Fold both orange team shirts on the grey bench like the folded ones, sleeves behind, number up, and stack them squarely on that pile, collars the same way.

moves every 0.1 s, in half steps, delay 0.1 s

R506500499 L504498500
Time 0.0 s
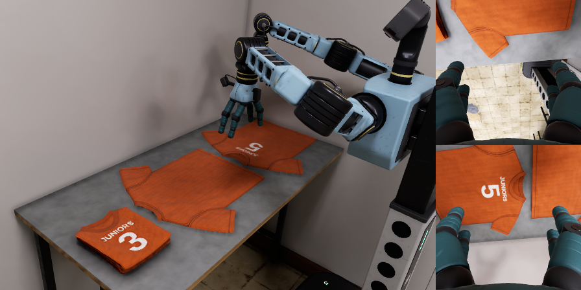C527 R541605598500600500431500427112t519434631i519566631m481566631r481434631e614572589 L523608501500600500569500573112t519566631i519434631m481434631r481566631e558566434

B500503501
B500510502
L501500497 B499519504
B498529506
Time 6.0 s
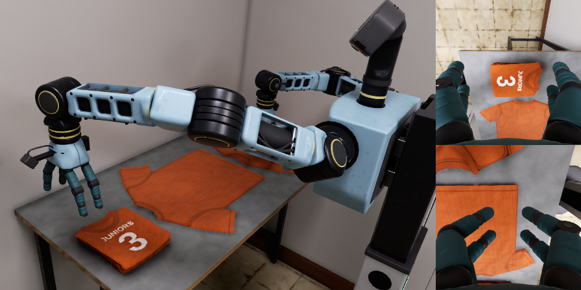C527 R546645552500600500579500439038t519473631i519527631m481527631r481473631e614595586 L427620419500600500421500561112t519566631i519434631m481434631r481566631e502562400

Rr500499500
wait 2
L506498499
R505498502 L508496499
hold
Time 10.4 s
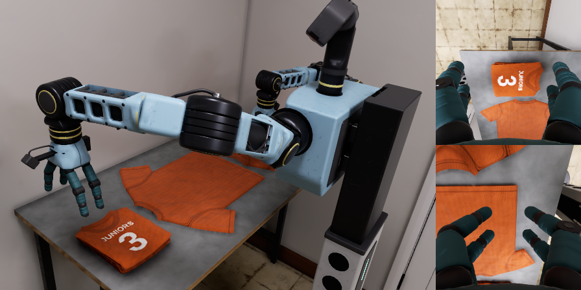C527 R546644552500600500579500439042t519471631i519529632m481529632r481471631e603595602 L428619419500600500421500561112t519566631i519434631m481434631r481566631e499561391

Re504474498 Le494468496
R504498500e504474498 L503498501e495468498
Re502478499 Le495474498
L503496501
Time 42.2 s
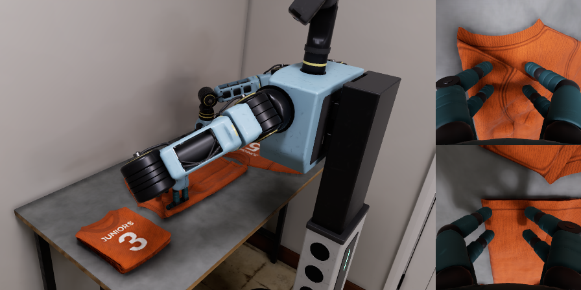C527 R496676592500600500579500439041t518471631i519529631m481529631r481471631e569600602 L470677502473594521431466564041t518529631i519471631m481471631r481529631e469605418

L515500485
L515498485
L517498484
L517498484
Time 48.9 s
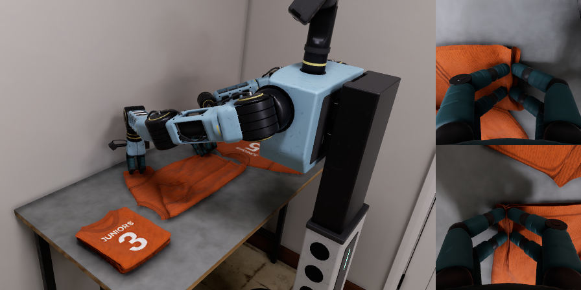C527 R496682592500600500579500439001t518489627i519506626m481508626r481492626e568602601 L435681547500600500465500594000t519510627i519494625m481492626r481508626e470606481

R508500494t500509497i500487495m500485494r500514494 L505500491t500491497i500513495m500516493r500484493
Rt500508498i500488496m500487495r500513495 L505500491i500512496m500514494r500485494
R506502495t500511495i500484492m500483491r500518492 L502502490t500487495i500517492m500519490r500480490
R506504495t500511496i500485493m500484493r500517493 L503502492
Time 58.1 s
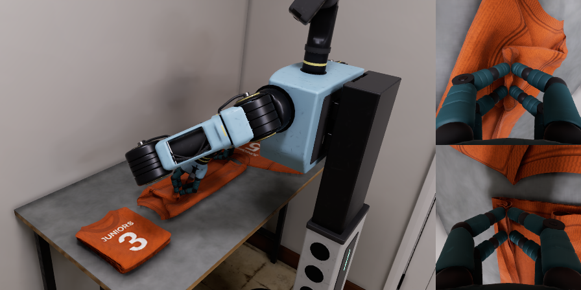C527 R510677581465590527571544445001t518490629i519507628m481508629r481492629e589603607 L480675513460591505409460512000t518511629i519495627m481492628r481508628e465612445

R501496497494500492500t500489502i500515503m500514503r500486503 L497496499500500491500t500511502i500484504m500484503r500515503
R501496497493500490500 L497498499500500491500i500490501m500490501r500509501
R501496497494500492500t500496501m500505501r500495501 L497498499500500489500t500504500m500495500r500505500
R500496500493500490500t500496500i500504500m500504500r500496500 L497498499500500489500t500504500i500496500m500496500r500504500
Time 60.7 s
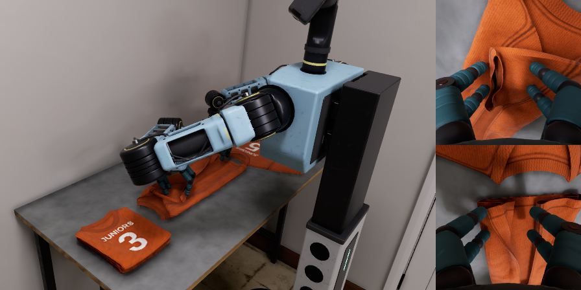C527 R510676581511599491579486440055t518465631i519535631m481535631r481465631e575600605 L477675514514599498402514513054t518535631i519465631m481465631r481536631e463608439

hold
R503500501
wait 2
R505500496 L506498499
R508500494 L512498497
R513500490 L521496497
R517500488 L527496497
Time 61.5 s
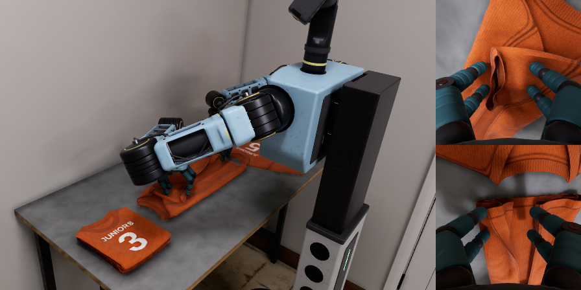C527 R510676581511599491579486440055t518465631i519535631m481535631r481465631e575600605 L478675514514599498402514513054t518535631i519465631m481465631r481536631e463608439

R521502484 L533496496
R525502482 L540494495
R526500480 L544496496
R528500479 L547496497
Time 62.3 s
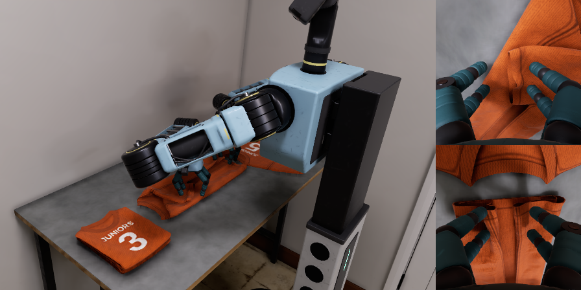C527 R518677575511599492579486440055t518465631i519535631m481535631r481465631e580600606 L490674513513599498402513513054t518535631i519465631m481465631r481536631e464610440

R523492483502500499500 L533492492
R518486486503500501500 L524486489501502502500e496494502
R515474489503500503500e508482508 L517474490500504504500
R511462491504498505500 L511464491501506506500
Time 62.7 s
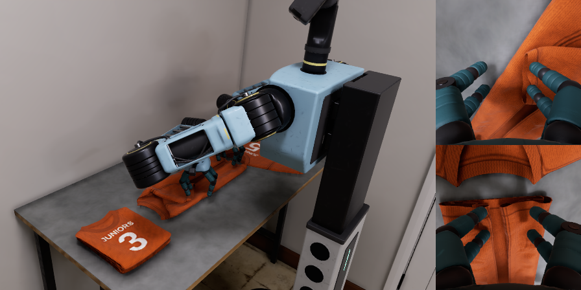C527 R521675573510599492579487440055t518465631i519535631m481535631r481465631e583600607 L495673511513599498402513514054t518535631i519465631m481465631r481536631e464611440

R511456491504500505500 L508460492501508508500
R511456491504500505500 L503460492501512508500
R511456491502500505500 L499462492501514508500
R512458492502500505500 L493464490501516506500
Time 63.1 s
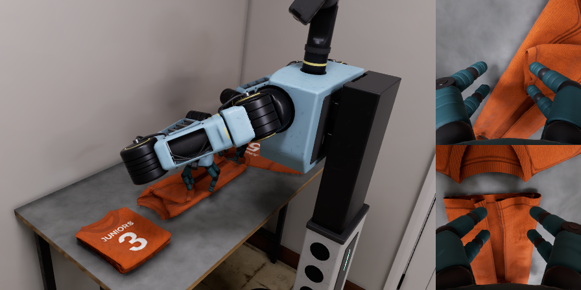C527 R523669571507600495579491439055t518465631i519536631m481535631r481465631e585597608 L496667510509600499402509519054t518535631i519465631m481465631r481536631e463608440

R512458492505500506500 L490464487502516505500
R513460490505500506500 L486464484502516505500
R513460490505500506500 L484464479501516508500
R513462490504500505500 L479466479501518508500
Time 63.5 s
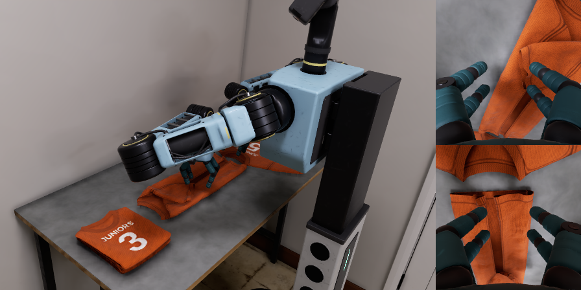C527 R524662570504600497579495439055t518465631i519536631m481535631r481465631e587594609 L494661508505600499404505527054t518535631i519465631m481465631r481536631e462605439

R511464491504500505500 L479470477501516508500
R509468491 L479474479501514506500
R508474492503500503500 L483478481500512504500
R506480495 L486482484500508504500
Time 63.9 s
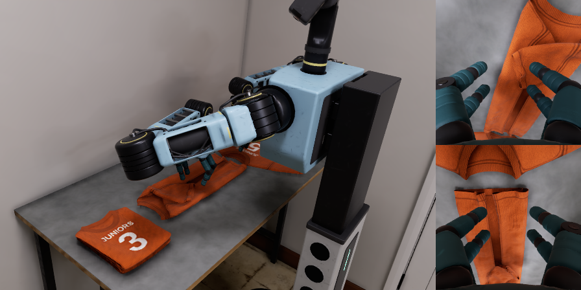C527 R526657569501600499579499439055t518465631i519536631m481535631r481465631e589592610 L491656505501600500407501536054t518535631i519465631m481465631r481536631e462602435

hold
R504494498501500502500 L498494495501502502500
L499498498
hold
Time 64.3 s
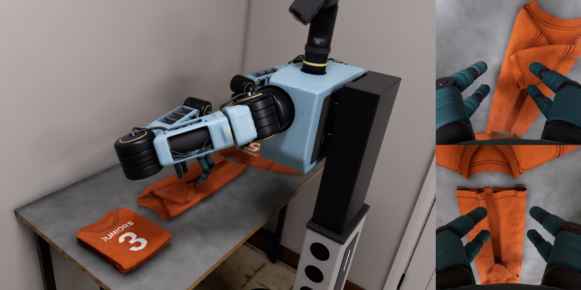C527 R526655569500600500579500439055t518465631i519536631m481535631r481465631e590591610 L489655504500600500408500538054t518535631i519465631m481465631r481536631e462600432

hold
B500501500
B500509500
B500524501
B500537501
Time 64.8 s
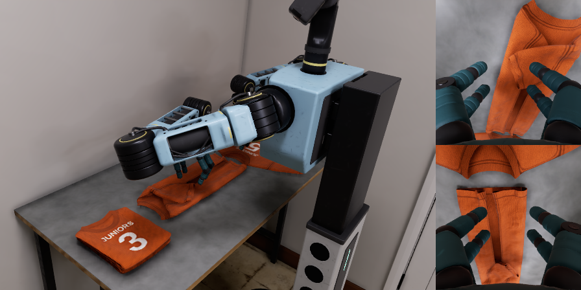C527 R526655568500600500579500439055t518465631i519536631m481535631r481465631e589591609 L489655503499600500408499538054t518535631i519465631m481465631r481536631e461600431

B500542501
B500537501
B500524501
hold
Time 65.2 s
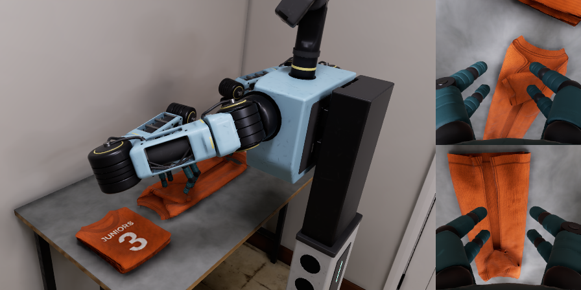C527 R515655553500600501580500439055t518465631i519536631m481535631r481465631e579591596 L477655488500600501407500538054t518535631i519465631m481465631r481536631e451600418

hold
hold
hold
hold
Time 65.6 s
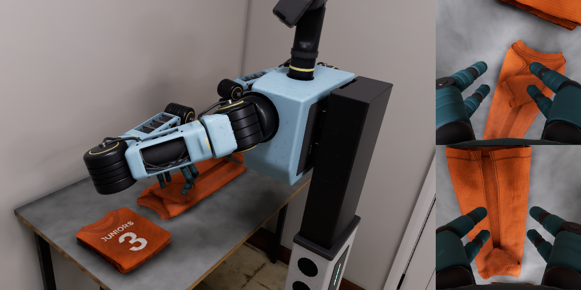C527 R515655554500600500579500439055t518465631i519536631m481535631r481465631e578591595 L478655489499600500407499538054t518535631i519465631m481465631r481536631e450600417

hold
hold
hold
hold
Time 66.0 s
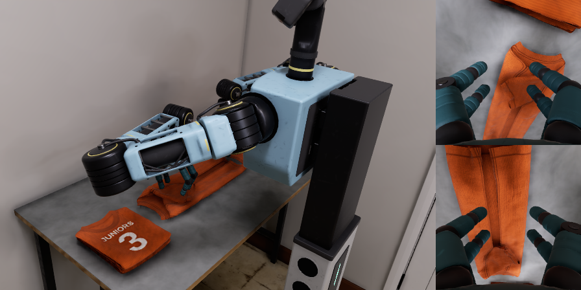C527 R514655553500600501580500439055t518465631i519536631m481535631r481465631e577591595 L477655488500600500407500538054t518535631i519465631m481465631r481536631e450600416

hold
hold
R502498495500496500500 L496500502500504500500
R502500490500492500500t500501500i500498500m500498500r500502500 L492500506500510500500t500499500i500502500m500502500r500498500
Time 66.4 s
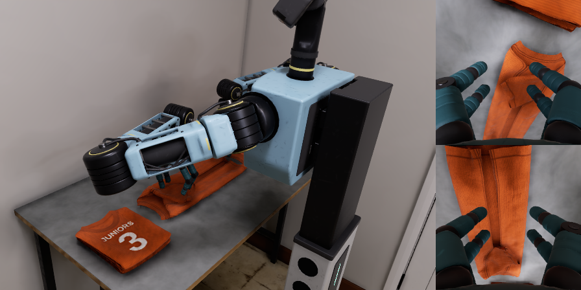C527 R514655553500600500580500439055t518465631i519536631m481535631r481465631e578591595 L477655488500600500407500538054t518535631i519465631m481465631r481536631e450600416

R502500484500486500500i500499500m500499500r500501500 L483498512500518500500i500501500m500501500r500499500
R501500478500480500500 L475498518500524500500
R500500471500474500500t500504499i500494499m500493499r500506499 L468500521500532500500t500496499i500506499m500506499r500493499
R500500465500470500500t500501500i500499500m500499500r500501500 L463500525500536500500t500499500i500501500m500501500r500499500
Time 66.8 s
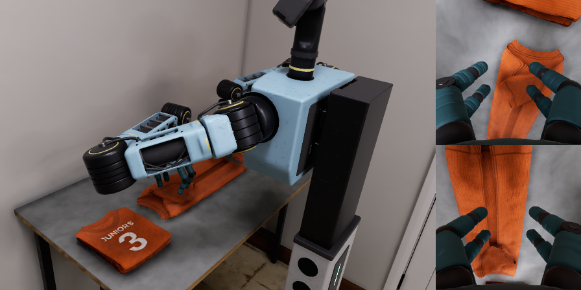C527 R514655551500600500583500445053t518465631i519535631m481535631r481465631e576591595 L475655490500600500411500545053t518534631i519465631m481466631r481535631e450600417

R498500461500466500500t500505499i500493499m500493499r500507499 L461502526500540500500t500496499i500506499m500507499r500494499
R497500460500466500500t500501500i500499500m500499500r500501500 L461500526500540500500t500499500i500501500m500501500r500499500
R495500459500466500500m500501500r500500501 L461502526501542502500i500500501m500500501r500500501
R493502459500466500500t500500501i500499500m500499500r500501500 L463502525501542502500i500500501m500501500r500499500
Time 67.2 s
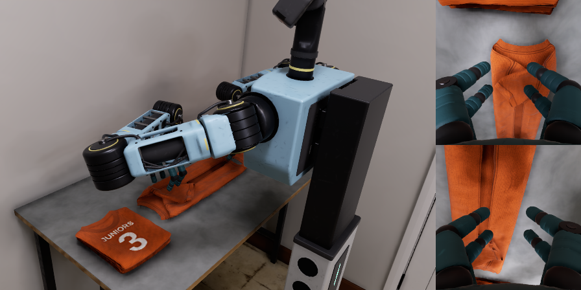C527 R514655546500600501592500460045t518469630i519530631m481530631r481470631e572592594 L469655494500600500422500562045t518531631i519470630m481470630r481530631e449599420

R492502458500466500500i500501500m500501500r500499500 L465502524501542502500m500499500r500501500
R489502457498466501500i500499500m500499500r500501500 L467502524500542500500m500501500r500499500
R489502455498466501500t500504499i500494499m500494499r500507499 L469502525500542500500t500496500i500506499m500506499r500494499
R487504456498466501500t500501500i500499500m500499500r500501500 L471502524502542499500t500498500i500502500m500501500r500498500
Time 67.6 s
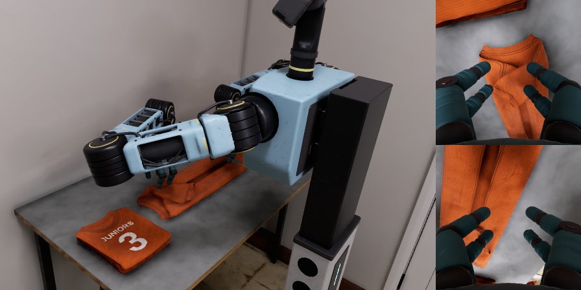C527 R512655539500600501597500478045t518469631i519530631m481530631r481470631e566593592 L462656498500600500439500579046t518531631i519469631m481470631r481531631e448599423

R486504454500466500500t500505499i500495499m500494499r500506499 L473502523502540499500t500496500i500507499m500507499r500493499
R484504455500466500500t500501500i500500501m500500501r500500501 L474504520501540502500t500500501i500500501m500499500r500500501
R481504454500466500500r500499500 L476504520501540502500t500499500r500501500
R481504454498466501500t500501500i500500501m500500501r500501500 L476504520501542502500i500500501m500500501r500500501
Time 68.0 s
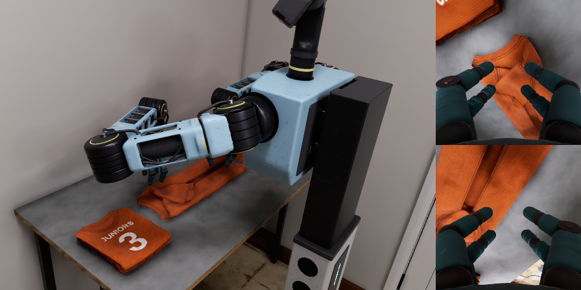C527 R510656532500600500600500497038t518473631i519527630m481526630r481474631e559594589 L458656502501600500458500591038t518528631i519474631m481474630r481526631e448599426

R481504454498466501500t500500501m500501500r500499500 L478504519500542500500t500499500i500499500m500500501r500501500
R480504454498464501500 L481504517500542500500i500500499
R477504453501464502500 L483504516500540500500
R474504450501464502500 L485504515500542500500
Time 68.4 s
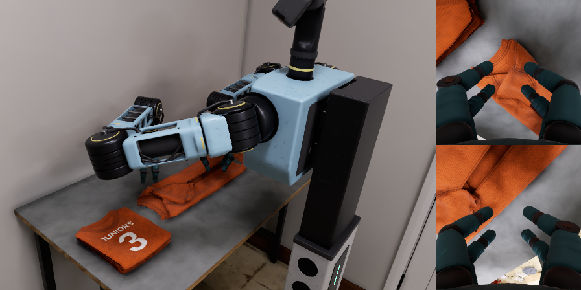C527 R506657525500600500599500516038t518473631i519527631m481527631r481473631e552595586 L454657505500600500480500598039t518528631i519473631m481473631r481527631e447598429

R472504447501464502500 L486504517500542500500
R469504446500464500500t500500499m500499500 L486506517501542502500
R466506443498464501500 L487506519501540502500
R463508442498464501500 L487508519501540502500
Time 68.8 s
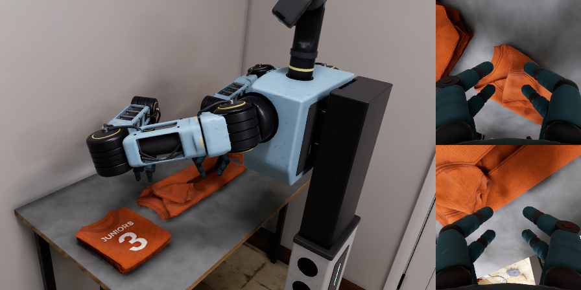C527 R502658517500600501594500535038t518473632i519527631m481528631r481473631e543596580 L451658508501600499503501600039t518528631i519473631m481473631r481527631e447598432

R462508440498462501500 L488508518500542500500i500500501
R460510439501462502500 L489510516500542500500
R460512439501462502500 L491512515500542500500
R460514439499464503500 L493514514502542499500
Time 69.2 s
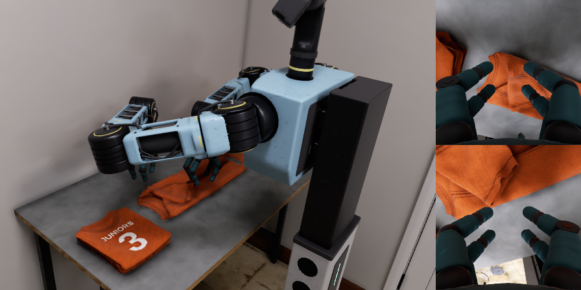C527 R495659507501600500584499554038t518473631i519527631m481527631r481473631e535597572 L449660511500600499526501597039t518528631i519473631m481473631r481527631e447598435

R461516441498464501500 L494516511502540499500
R459518442498464501500 L498518510500540500500
R461520443499466503500 L499520507501538502500
R463526446499468503500 L501524506501536502500
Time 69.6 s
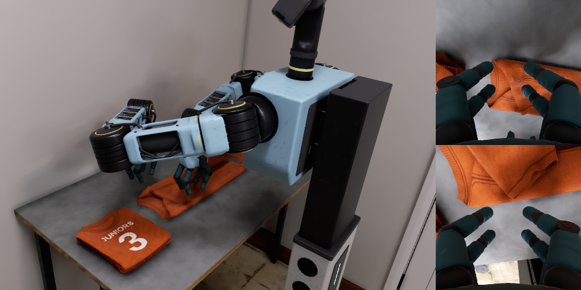C527 R488662498501600500572499570038t518473631i519527631m481527631r481473631e528598562 L447662513501600500547500588039t518528631i519473631m481473631r481527631e447599437

R468538453499478503500 L501536502501526502500
R474548461 L503548501
R479550472i500501500 L503550501
R486542478 L503544501
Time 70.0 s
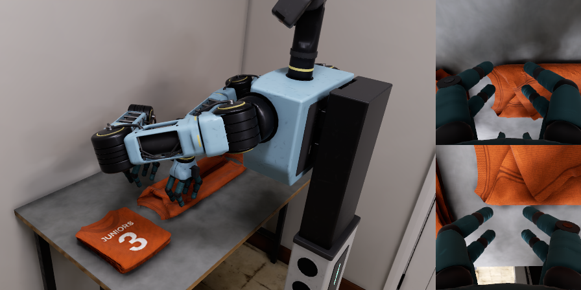C527 R482668490501600500561500579038t518473631i519527631m481527631r481473631e524600552 L447668513500600500561500580039t518528631i519473631m481473631r481527631e448601438

R492528488 L504528500
hold
hold
L502500499
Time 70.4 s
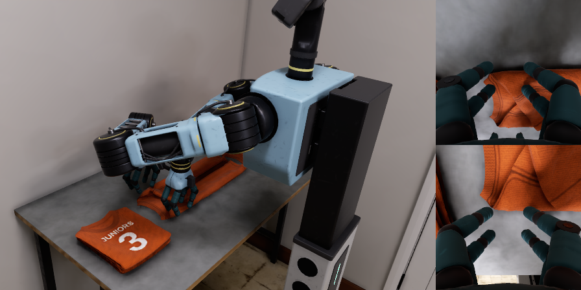C527 R480673487500600500561500579039t518473631i519527631m481527631r481473631e524602548 L447673513500600500561500579039t518528631i519473631m481473631r481527631e449603438

hold
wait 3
R503498501 L503498503
hold
hold
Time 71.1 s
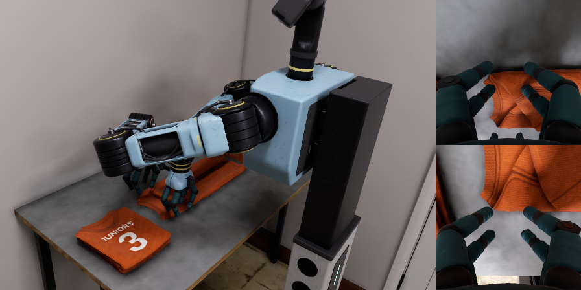C527 R480673487500600500561500579039t518473631i519527631m481527631r481473631e524602548 L447674513500600500561500579039t518528631i519473631m481473631r481527631e449603438

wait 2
R503500501 L504500500
R503504503 L506504499
R504510505 L506510499
R503514507 L508514499
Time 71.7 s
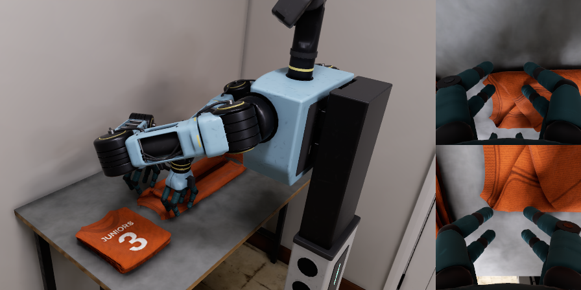C527 R480674487500600500561500579039t518473631i519527631m481527631r481473631e524602548 L447674513500600500561500579039t518528631i519473631m481473631r481527631e449603439

R503518507502500499500 L509516500
R503518507 L509516500
R502516505 L509514500
R502512505 L506510499
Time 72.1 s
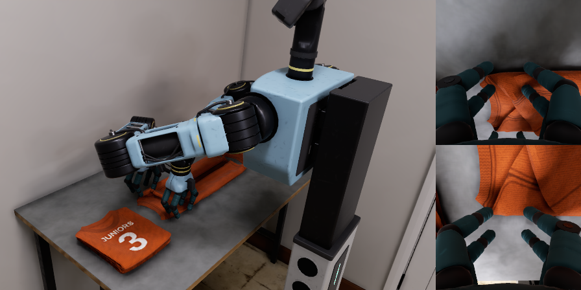C527 R480677488500600500561500579039t518473631i519527631m481527631r481473631e524603548 L448677513500600500561500579039t518528631i519473631m481473631r481527631e449604439

L506506499
hold
hold
hold
hold
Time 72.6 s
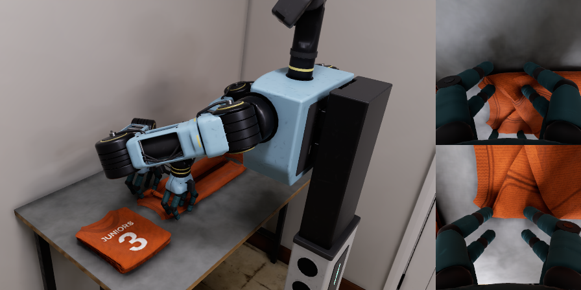C527 R480678489500600500561500579039t518473631i519527631m481527631r481473631e524604548 L449678513500600500561500579039t518528631i519473631m481473631r481527631e449605439

R503500501 L502500499
R503502501 L502502499
R503504501 L503504501
R504506498 L503506501
R504506498 L503506501
R503506501 L502506499
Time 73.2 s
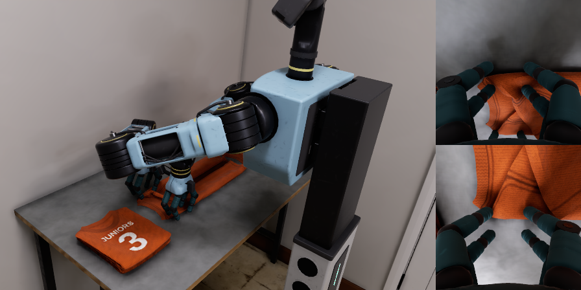C527 R480679489500600500561500579039t518473631i519527631m481527631r481473631e524604548 L449679513500600500561500579039t518528631i519473631m481473631r481527631e450605439

R503506501 L502506499
L502506499
R503504501 L503506501
R503504501 L503506501
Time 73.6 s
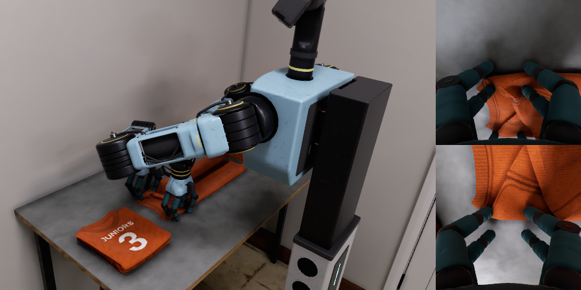C527 R480680489500600500561500579039t518473631i519527631m481527631r481473631e524605548 L449680513500600500561500579039t518528631i519473631m481473631r481528631e450605439

R503506501
Ri500499500 L502504499t500499500i500502500m500501500r500499500
R502506499t500506499i500490498m500490498r500510498 L502504499t500495499i500508498m500507498r500494499
Rt500512497i500481494m500481494r500519494 Lt500499500i500502500m500501500r500499500
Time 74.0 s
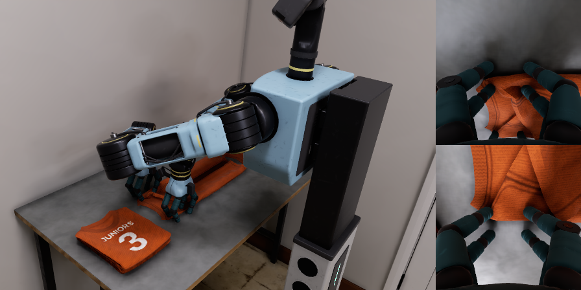C527 R480680489500600501561499579038t518473631i519527631m481527631r481473631e524605548 L449681513500600500561500579038t518527631i519473631m481473631r481527631e450606440

R502502499t500516495i500474491m500475491r500525491 L502504499500500500500t500495499i500508498m500508498r500492499
Rt500511497i500482494m500483494r500517494 Lt500500501i500498501m500498501r500499501
R502500499t500505500i500494499m500494499r500506499 Li500498500
R503502501t500500502i500502503m500503503r500497503 Lm500497501
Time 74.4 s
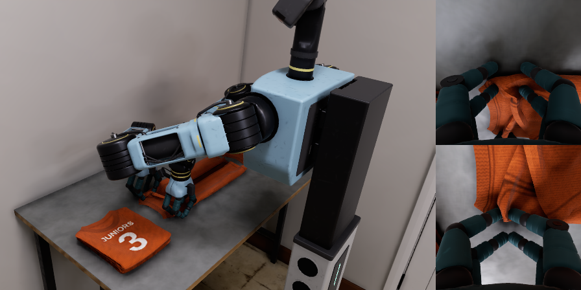C527 R480681489500600501561499579003t518487627i519506625m481506625r481493625e524605547 L449681514501600500561499579030t518524631i519478631m481477631r481524630e450606439

Rt500499502i500505504m500504504r500496504 Lt500501500r500501501
R501504502m500505503r500495503 Lm500499500
Rt500499501i500504502 Lr500502501
Rt500499501i500504502m500503502r500497502
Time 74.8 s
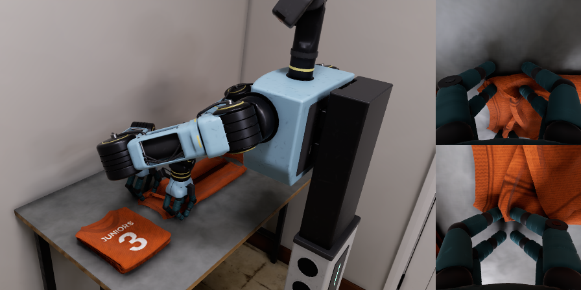C527 R480681489500600501561500579007t518486629i519509628m481511629r481489628e525606547 L449681513501600500561499579034t518525631i519475631m481475631r481524631e450606439

R503504501t500498501i500505502
Rm500502501r500498501 L502504499
Ri500505503
Rt500498501 Lt500499500m500501500r500501501
Rt500496502i500507503m500503501r500497501 Lt500495499i500506499m500506499r500495499
Rt500493502i500511503m500507501r500494501 Lt500498500i500502500m500502500r500499500
Rt500492501i500513503m500509501r500492501 Lt500495499i500507499m500507499r500493499
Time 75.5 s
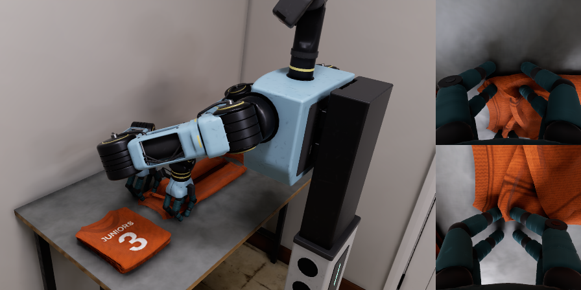C527 R480681489500600501561500579008t518485630i519510628m481514630r481485630e525605547 L449681513501600500561499579030t518523631i519477631m481477631r481524630e450606439

Rt500491501i500514503r500493501 Lt500501500i500499501m500499500r500500501
R502504499t500492501i500514503 Lr500500501
Rt500493501i500515503
Rt500493501i500515503r500499500
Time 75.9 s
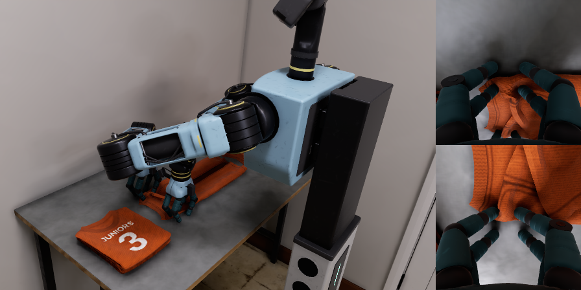C527 R480681489500600501561500579020t518479630i519516629m481522631r481478631e525605547 L449681513501600500561499579028t518522631i519478631m481478631r481522630e450606439

R503504501t500497501i500507503m500499500r500502500 Li500501500r500501501
Rt500503500i500497500m500493498r500508498 Lt500496499i500507498m500506499r500495499
Rt500509498i500488497m500486495r500515495 Lt500498500i500502499m500502500r500498500
R501504502t500514496i500482494m500479493r500520492 Lt500495499i500509497m500508498r500492498
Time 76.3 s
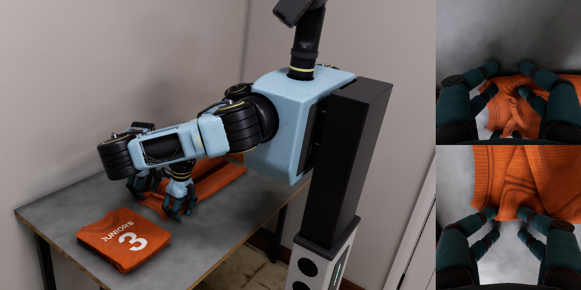C527 R480681489500600501561499579023t518478631i519518630m481520631r481481631e524605547 L449681513501600500561499579025t518521631i519480631m481479631r481522630e450606439

R501502502t500514495i500481493m500481492r500519492 Lt500498501i500500501m500502501r500497501
Rt500509498i500487496m500488496r500511496 Lt500495499i500507498m500508498r500493499
R502502499t500503500i500496500m500497500r500503500 Lt500500501i500498502m500499501r500500502
Rt500501501i500499501m500500501r500500501 L502504499t500495498i500507498m500508497r500492498
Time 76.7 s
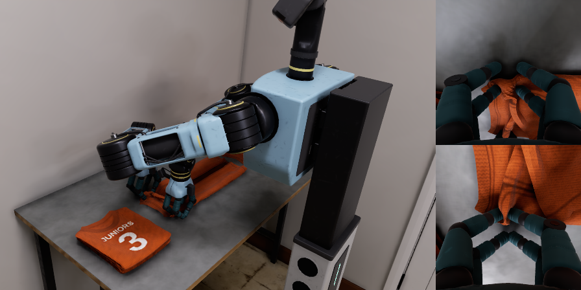C527 R480681489500600501561499579001t518489628i519506627m481506626r481494626e525606547 L449681514501600500561499579017t518517630i519484630m481484630r481518630e450606439

Rt500500501i500501501m500502502r500498502 Lt500502500i500496501m500497501r500501501
Rt500499501i500502502m500503502r500497502 Lt500502501i500497501
R503504501i500503502m500503502r500497502 Lm500494502r500503502
Rt500499501i500503502m500503502r500497502 Lt500501501r500503502
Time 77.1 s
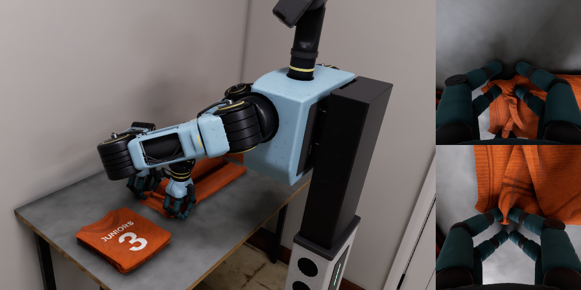C527 R480681489500600501561500579003t518488629i519507628m481509629r481492628e524606547 L449681514501600500561499579019t518518631i519483630m481483630r481517630e450606440

Rt500499501 Li500499500m500498501
Rt500498501i500505502m500503501r500497501 Lt500495498i500506498m500506498r500496499
Rt500497501i500508503m500504501r500495501 Lt500498500i500502500m500502500r500500501
R503504501t500496501i500509503m500505501r500494501 Lt500495499i500507498m500507498r500494499
Rt500498502i500508503m500502501r500497501 Lt500498501i500501501m500502501r500498501
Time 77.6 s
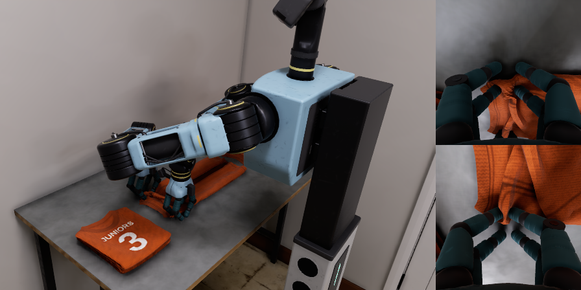C527 R480681489500600501561500579004t518487630i519507628m481512630r481489630e525605547 L449681514501600500561499579015t518516630i519485630m481483630r481516630e450606440

Rt500498502i500508504 Lt500495498i500508497m500509497r500492498
Rt500498501i500505503m500499500r500501500 Lt500500501i500499501m500501501r500503501
R503504501t500502499i500498500m500493498r500507498 Lt500495498i500507498m500508497r500493498
Rt500505498i500492498m500488496r500512496 Lt500500501i500498502m500500501r500503501
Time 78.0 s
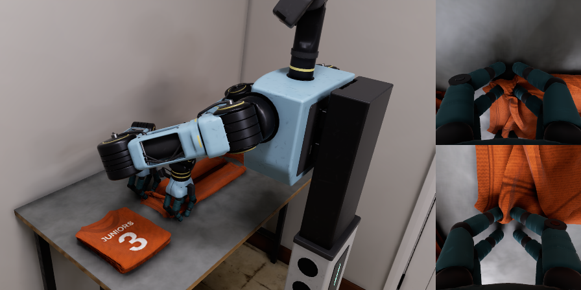C527 R480681489500600501561500579006t518487631i519510629m481514631r481485631e524605547 L449681514501600500561499579007t518513630i519489629m481487630r481514630e450606440

Rt500509496i500488495m500483493r500516493 Lt500496498i500506498m500507497r500493498
Rt500509497i500487495r500514494 Lt500502501i500497501m500498501r500502501
Ri500490496m500491496r500509496 Lt500496498i500507497m500508497r500493498
Rt500506498i500492497m500493497r500507497 Lt500492496i500513494m500515493r500485494
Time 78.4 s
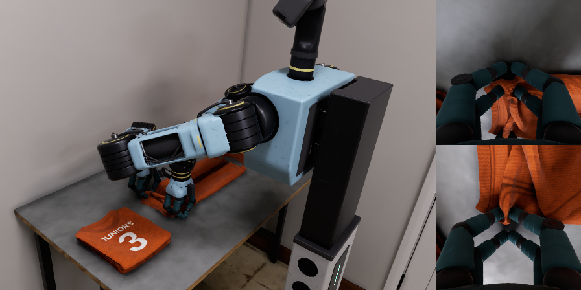C527 R480681489500600501561500579001t518489629i519507628m481506629r481494628e525605547 L449681514501600500561499579003t518510630i519491629m481488630r481514629e450606440

Rt500505499i500493498m500495498r500505498 Lt500488495i500518492m500519491r500481492
Rt500506498i500492497m500493497r500507497 Lt500502502i500496503m500496502r500505502
Rt500511495i500484492m500485492r500514493 Lt500499500i500503499m500506498r500494498
Rt500513494i500481490m500482490r500517491 Lt500502502i500494503m500495502r500505502
